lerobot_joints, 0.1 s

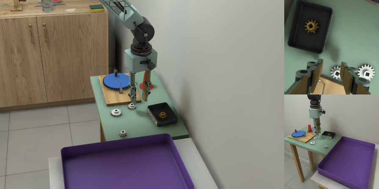R joints -2 60 77 0 42 78, 970 33 875, 1 0 -100, -97 -25 -1, 45. Torso joints 219. Camera 611 -1239 1830, 23 78 -58, 97 -25 5
{"j1.pos": -2.1, "j2.pos": 60.3, "j3.pos": 77.3, "j4.pos": -0.3, "j5.pos": 41.7, "j6.pos": 77.9, "grip.pos": 26, "t1.pos": 219.4}

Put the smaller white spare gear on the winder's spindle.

{"j1.pos": -3.1, "j2.pos": 59.5, "j3.pos": 80.3, "j4.pos": 0.1, "j5.pos": 40.2, "j6.pos": 85.6, "grip.pos": 26, "t1.pos": 219.4}
